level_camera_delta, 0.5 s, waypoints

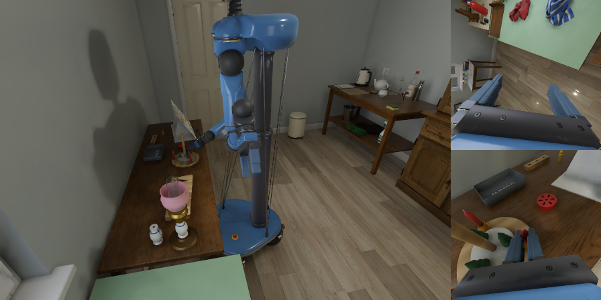R -308 841 1506, -74 59 32, 39 0 92, 13. L 65 439 605, 7 73 -67, -23 67 71, 94. Base. Camera 1668, -2 50 86, 100 5 0

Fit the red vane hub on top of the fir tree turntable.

R510490496500500500516 L500500500 B500500500
